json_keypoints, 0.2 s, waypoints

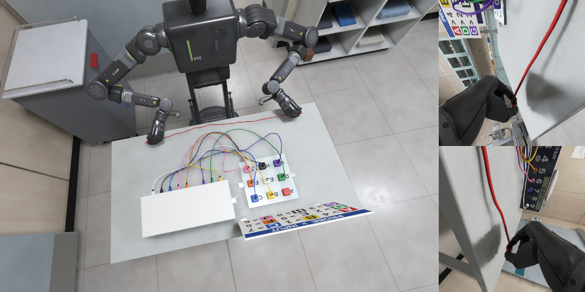R 285 -382 37, 13 -83 -54, 99 16 0, 2, tips 15 35 124, 16 59 126, 7 44 68, -10 40 60, -21 40 54. L 293 442 40, 1 81 -59, -100 1 -1, 1, tips 12 -34 124, 18 -57 126, 6 -44 66, -10 -40 58, -21 -40 53. Base. Camera 770 -48 1003, -36 3 -93, 19 98 -5
{"right": {"points": [268.8, -282.4, 101.9, 274.2, -383.6, 36.7, 295.7, -380.1, 36.6], "thumb": [15.4, 34.7, 124.0], "index": [16.2, 58.7, 125.6], "middle": [6.7, 44.2, 67.8], "ring": [-9.7, 39.8, 60.2], "little": [-20.9, 39.7, 54.4]}, "left": {"points": [291.3, 345.4, 111.6, 282.7, 442.2, 40.4, 303.6, 441.9, 40.6], "thumb": [12.3, -34.4, 124.3], "index": [18.3, -57.0, 126.4], "middle": [6.2, -43.7, 65.7], "ring": [-9.7, -40.5, 58.3], "little": [-21.2, -40.1, 52.7]}, "base": [0.0, 0.0, 0.000]}

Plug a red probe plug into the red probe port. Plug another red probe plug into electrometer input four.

{"right": {"points": [281.7, -275.9, 128.5, 301.4, -375.2, 63.3, 320.5, -369.4, 63.3], "thumb": [15.3, 42.4, 122.3], "index": [16.7, 50.7, 123.5], "middle": [6.7, 44.2, 64.8], "ring": [-9.8, 39.9, 58.7], "little": [-20.9, 40.2, 52.3]}, "left": {"points": [330.7, 351.0, 154.5, 321.6, 436.5, 70.2, 341.6, 436.6, 70.5], "thumb": [17.6, -42.6, 122.3], "index": [17.3, -47.7, 123.3], "middle": [6.2, -43.7, 63.6], "ring": [-9.8, -41.1, 57.0], "little": [-20.9, -40.5, 52.0]}}
